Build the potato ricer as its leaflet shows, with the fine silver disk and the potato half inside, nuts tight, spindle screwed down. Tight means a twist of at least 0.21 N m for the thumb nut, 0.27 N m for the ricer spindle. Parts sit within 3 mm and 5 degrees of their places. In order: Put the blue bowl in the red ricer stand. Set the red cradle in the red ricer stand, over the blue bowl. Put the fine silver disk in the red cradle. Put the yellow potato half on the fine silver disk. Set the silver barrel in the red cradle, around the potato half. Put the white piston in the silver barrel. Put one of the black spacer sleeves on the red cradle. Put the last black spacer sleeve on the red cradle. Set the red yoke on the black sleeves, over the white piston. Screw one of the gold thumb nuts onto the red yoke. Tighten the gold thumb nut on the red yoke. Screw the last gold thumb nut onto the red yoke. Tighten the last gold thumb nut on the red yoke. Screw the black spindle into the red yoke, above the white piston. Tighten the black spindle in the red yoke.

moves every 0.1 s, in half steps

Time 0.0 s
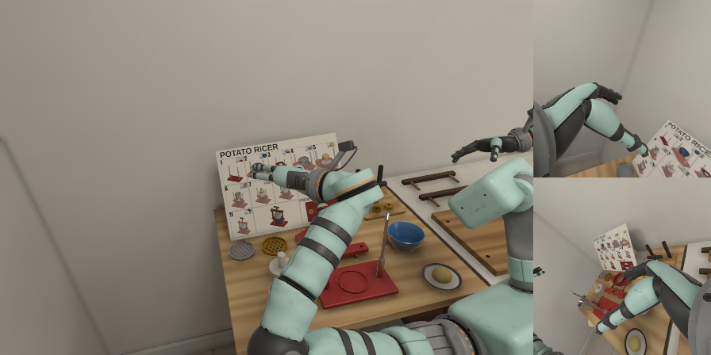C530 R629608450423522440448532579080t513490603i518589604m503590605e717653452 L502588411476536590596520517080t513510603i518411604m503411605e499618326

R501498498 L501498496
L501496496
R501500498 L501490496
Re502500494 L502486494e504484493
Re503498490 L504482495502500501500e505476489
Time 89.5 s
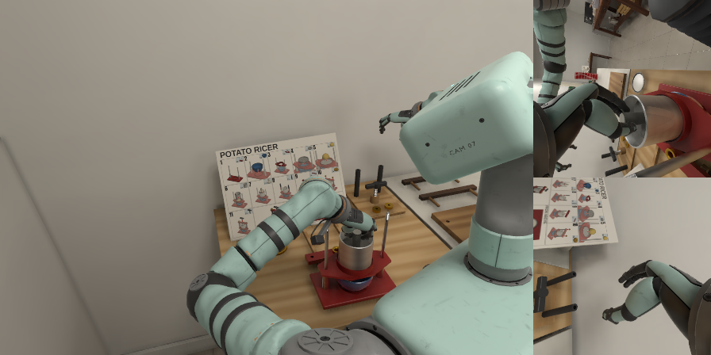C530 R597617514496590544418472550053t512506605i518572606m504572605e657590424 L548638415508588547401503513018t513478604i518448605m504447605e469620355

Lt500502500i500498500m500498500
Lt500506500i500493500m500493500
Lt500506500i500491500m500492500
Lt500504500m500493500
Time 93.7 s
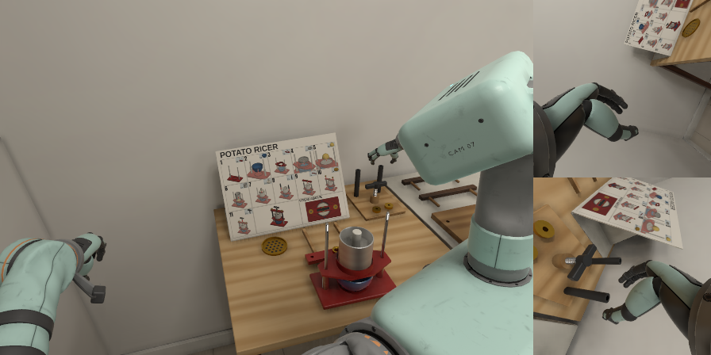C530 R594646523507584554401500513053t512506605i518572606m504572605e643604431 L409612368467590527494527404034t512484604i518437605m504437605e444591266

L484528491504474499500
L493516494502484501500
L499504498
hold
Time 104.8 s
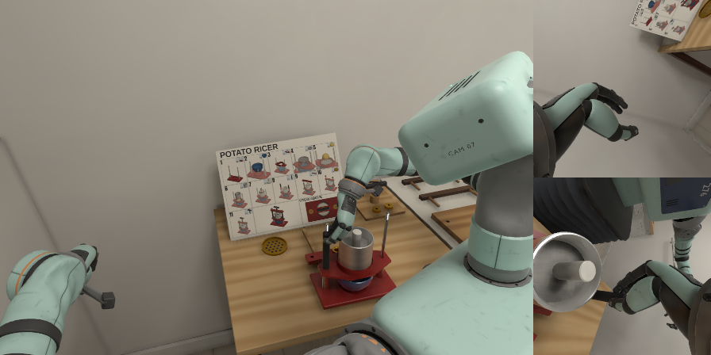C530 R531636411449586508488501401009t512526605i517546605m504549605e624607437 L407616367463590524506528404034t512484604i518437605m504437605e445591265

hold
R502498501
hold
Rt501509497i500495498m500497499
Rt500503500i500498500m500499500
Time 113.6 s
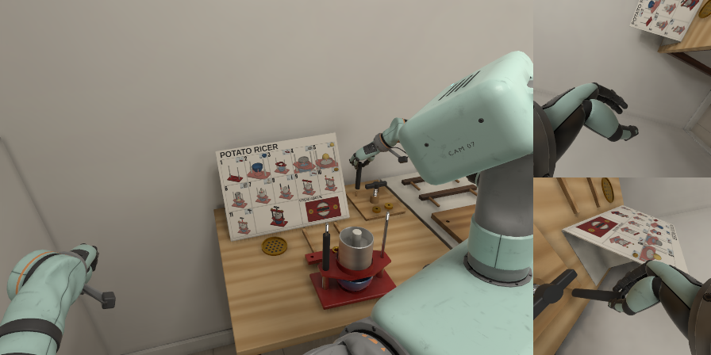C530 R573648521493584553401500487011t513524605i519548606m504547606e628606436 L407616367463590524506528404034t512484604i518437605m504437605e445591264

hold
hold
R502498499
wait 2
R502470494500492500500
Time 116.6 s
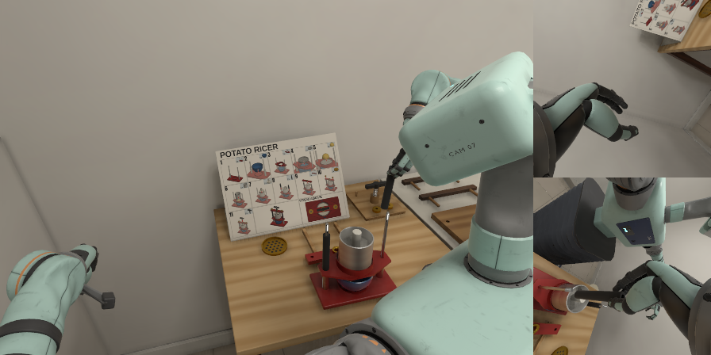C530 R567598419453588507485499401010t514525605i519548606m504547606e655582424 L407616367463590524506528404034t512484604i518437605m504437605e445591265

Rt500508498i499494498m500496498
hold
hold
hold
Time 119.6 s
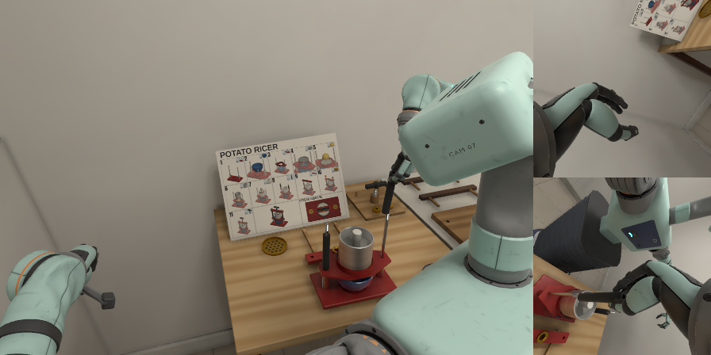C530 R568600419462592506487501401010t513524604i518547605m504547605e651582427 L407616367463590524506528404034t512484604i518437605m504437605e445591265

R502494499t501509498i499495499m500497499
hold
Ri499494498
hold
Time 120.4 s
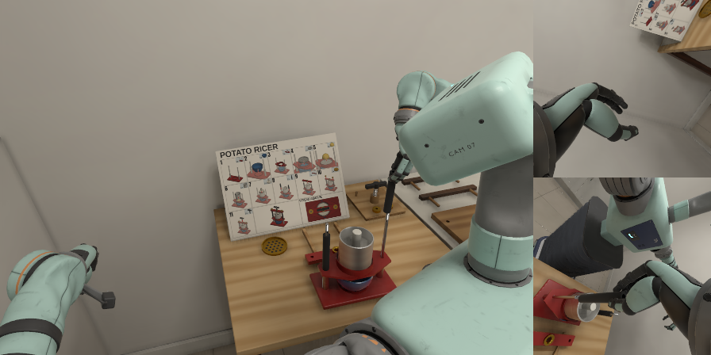C530 R568600419469595506488502401010t513524604i518547606m503547606e648582429 L407616367463590524506528404034t512484604i518437605m504437605e445591265

R502508499
R504508499
R502508499t501510498m501496498
Rt501511497i500494497
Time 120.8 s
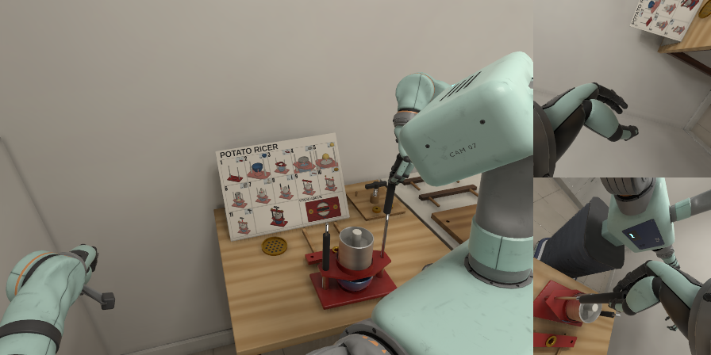C530 R568601419470595506488503401010t512524605i517547605m503547605e648582429 L407616367463590524506528404034t512484604i518437605m504437605e445591265

Rt501512497i500493497
hold
hold
R504500499
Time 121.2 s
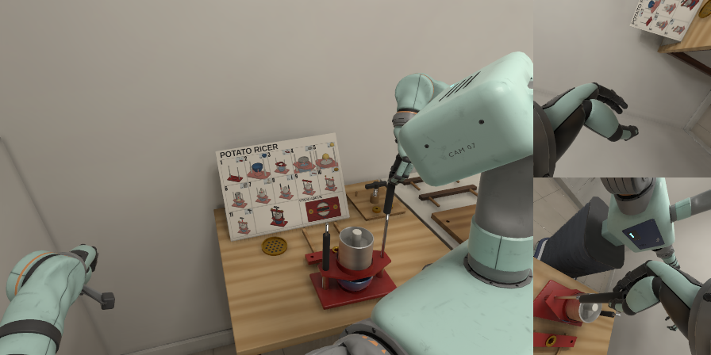C530 R568601419470595506488503401010t512524605i518546605m504546605e648582429 L407617367463590524506528404034t512484604i518437605m504437605e445591265

R504496499
R502494501
R502492501
Rt501509498i499495499
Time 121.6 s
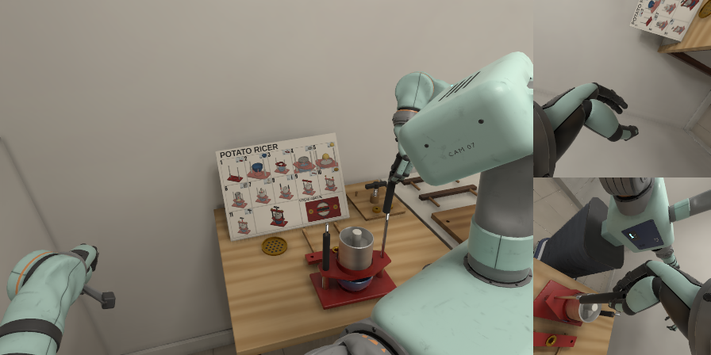C530 R568601419470595506488502401010t512524605i518546605m504547605e648582429 L407616367463590524506528404034t512484604i518437605m504437605e445591265

hold
hold
Rt501509498m500497499
hold
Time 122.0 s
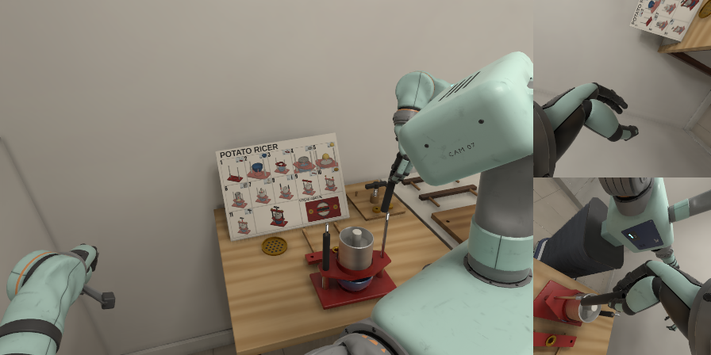C530 R568600419470595506488503401010t513524605i518547606m504547605e648582429 L407616367463590524506528404034t512484604i518437605m504437605e445591265

R500496500496500493500
R498496499491500487500
R498500499495500490500
R500506500497500495500
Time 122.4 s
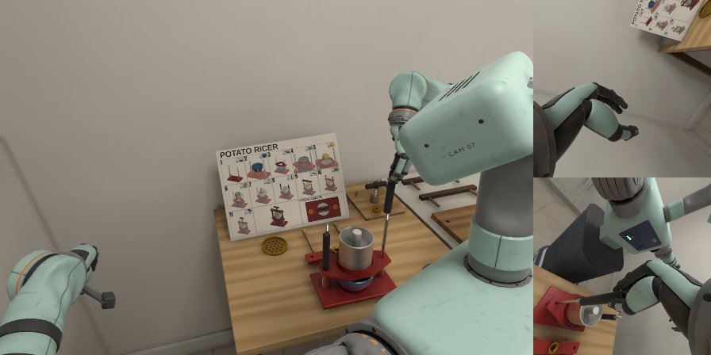C530 R568600419476597502488499401010t513524605i518547606m504547606e645582431 L407616367463590524506528404034t512484604i518437605m504437605e445591265

R503508497
R503510497
Rt501511497i499494497m500496498
Rt502512497i499493497m500495498
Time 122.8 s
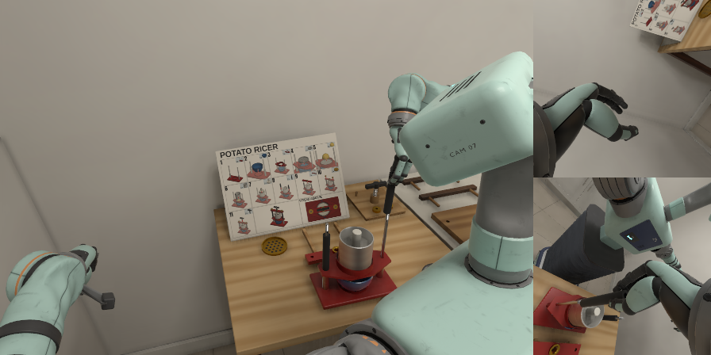C530 R568602419477597502488499401010t512524605i518547606m504547605e644583431 L407616367463590524506528404034t512484604i518437605m504437605e445591265

hold
hold
R502496499
R502490499
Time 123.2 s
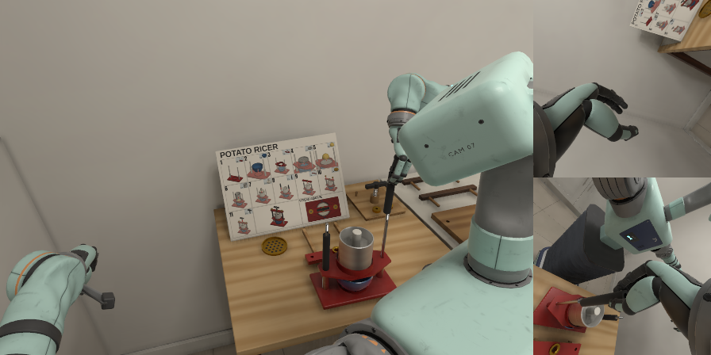C530 R567601419477597502488499401010t513524605i517547605m503547605e644583431 L407617367463590524506528404034t512484604i518437605m504437605e445591265

R502492499
Rt500509498i500495498m500497498
hold
hold
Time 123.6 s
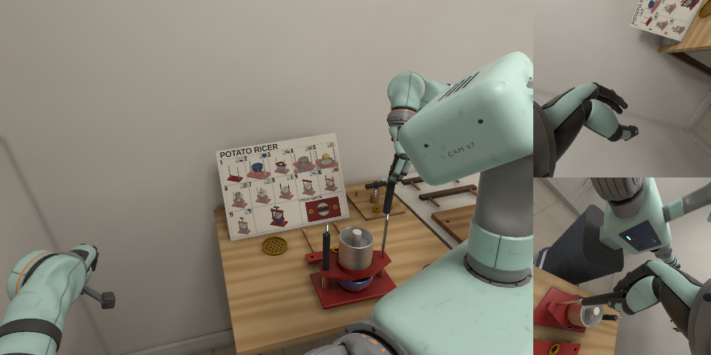C530 R567601419477597502488499401010t513524605i518547605m503547605e644582431 L407616367463590524506528404034t512484604i518437605m504437605e445591265

R502496499501500498500
R504498499500500494500
hold
hold
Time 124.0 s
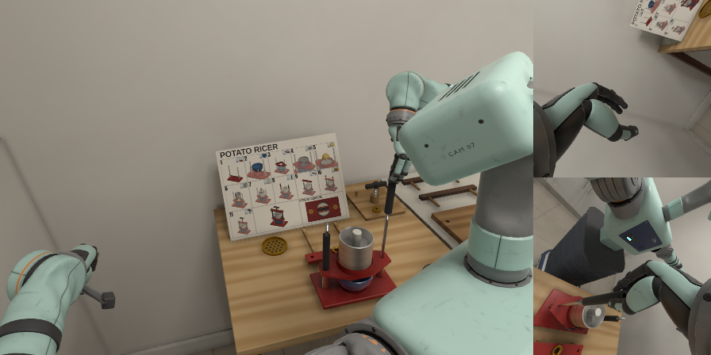C530 R568601419480598501488499401010t513524605i518547605m503547605e643582431 L407616367463590524506528404034t512484604i518437605m504437605e445591265

R502498499
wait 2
R502498501
R502500501
hold
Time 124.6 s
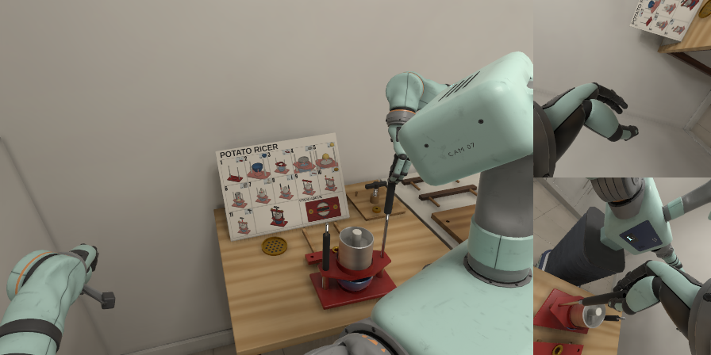C530 R568601419480598501488499401010t513524605i518547605m503547605e643582431 L407616367463590524506528404034t512484604i518437605m504437605e445591265

R502500499
R502502499
R502502499
R502502499
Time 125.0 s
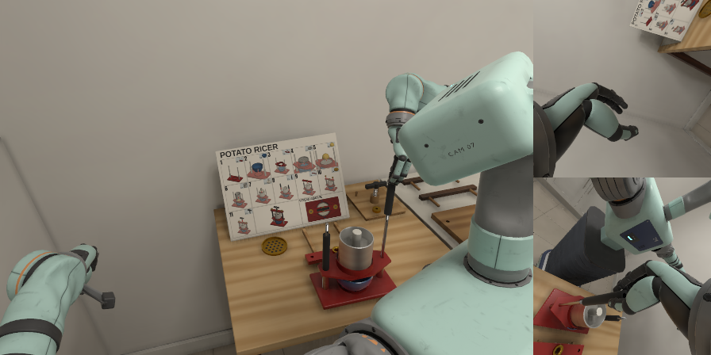C530 R568602419480598501488499401010t513524605i518547605m503547605e644583431 L407616367463590524506528404034t512484604i518437605m504437605e445591265

hold
R502500499
hold
hold
hold
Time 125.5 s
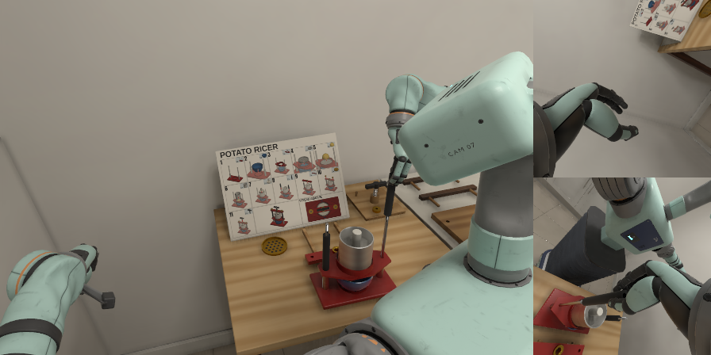C530 R568602419480598501488499401010t513524605i518547605m503547605e644583431 L407616367463590524506528404034t512484604i518437605m504437605e445591265

R502510499501500498500
R502526499t499509498
R502540499502500499500
R502550499
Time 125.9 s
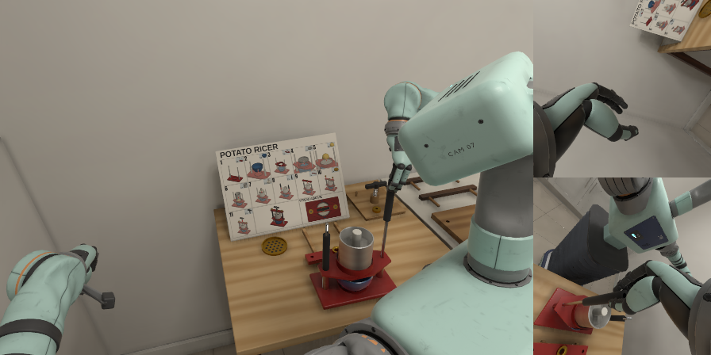C530 R568608419481598502488500401010t512524605i518547605m503547605e644585431 L407616367463590524506528404034t512484604i518437605m504437605e445591265

R502554499
R502554499t500511497i499494498m501496498
R502554499t500512497i499493498
R502556499t501512496m501495498
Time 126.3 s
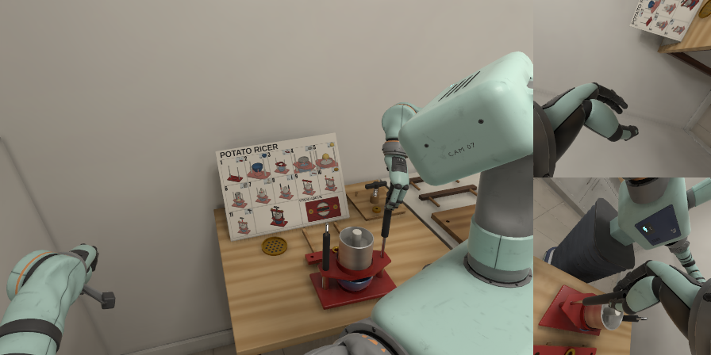C530 R568621419481598502488500401010t512524605i517547605m504547605e646589431 L407616367463590524506528404034t512484604i518437605m504437605e445591265

R502556499m500495498
R502552499
R502546499t500510497i500494497
R502540499t501511497i500493497
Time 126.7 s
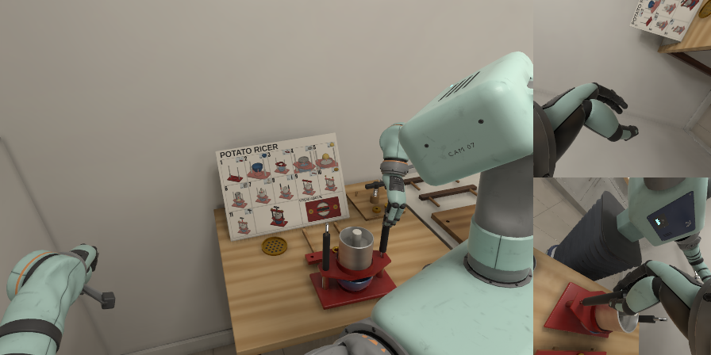C530 R568633419481598502488500401010t512525604i517547606m503547605e647594430 L407616367463590524506528404034t512484604i518437605m504437605e445591265

R502526499t501510497
R502514499t500508498i499495499m500496499
hold
hold
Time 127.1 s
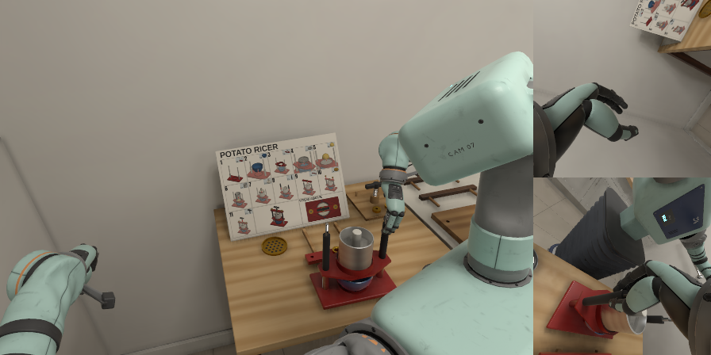C530 R568638419481598502488500401010t512524604i517547606m503547606e647596430 L407616367463590524506528404034t512484604i518437605m504437605e445591265

R502498499i500495498m501496498
hold
Rt500507499i500496499m501497499
Rt500502500i500499500m500499500
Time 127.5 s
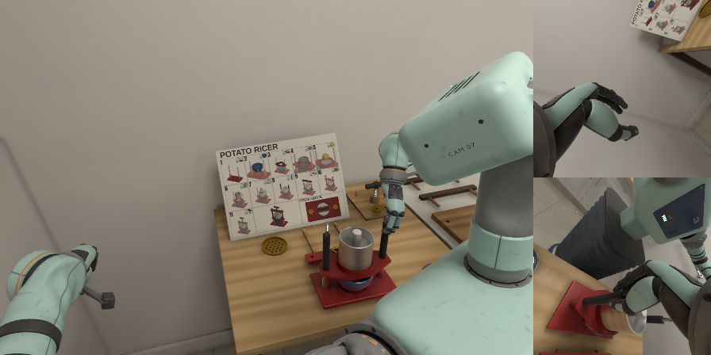C530 R568638419481598503488500401011t512524605i518547606m504547606e647596430 L407616367463590524506528404034t512484604i518437605m504437605e445591265

Rt500499500i499501500m499500500
Ri499502500m499501500
Rt500498500i499502500m500502500
Rt500498500i500503500m500503500
Rt500495500i500507500m500508500
Rt501492499i500513499m500513499
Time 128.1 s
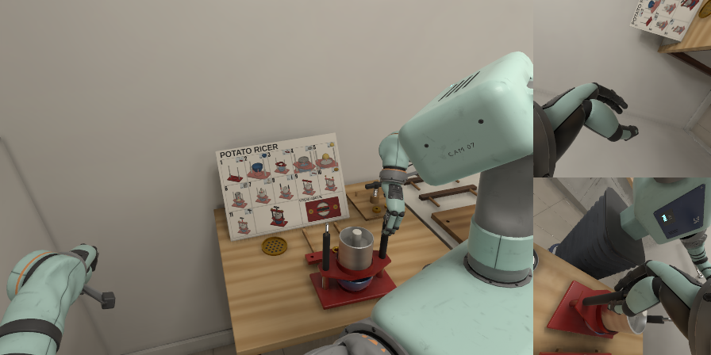C530 R568638419481598503488500401021t512519605i517553606m503553606e647596430 L407616367463590524506528404034t512484604i518437605m504437605e445591265

Rt501495499i500510499m500510499
Rt501499500i501505500
Rt500502500m501501500
hold
hold
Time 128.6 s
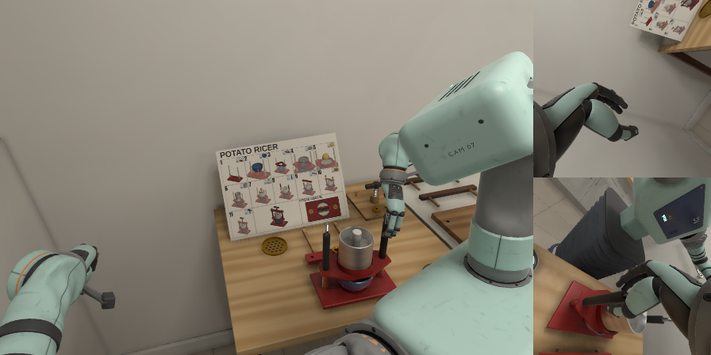C530 R568638419481598503488500401031t513517604i518561606m504561605e647596430 L407616367463590524506528404034t512484604i518437605m504437605e445591265

R502478499t500495500i500506499m500506500
R502460499t500489500i500511499m500511500
R501452498t500484500i500516500m500516500
R501450498t500485500i500514500m500514500
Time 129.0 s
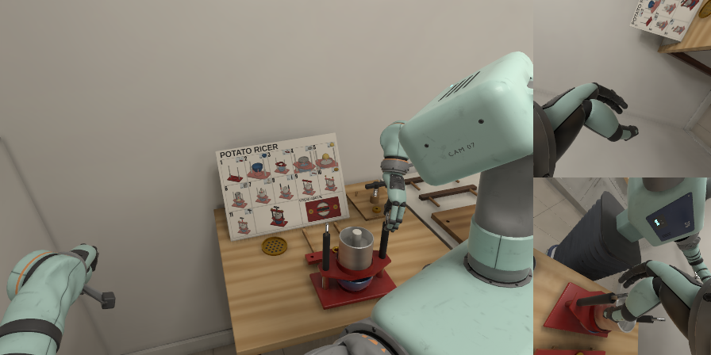C530 R568630419481598503488500401056t513506604i518574605m504574605e647593430 L407616367463590524506528404034t512484604i518437605m504437605e445591265

R505450504499498502500
R511454513499496502500
R523466542501492504500
R529484573502486509500
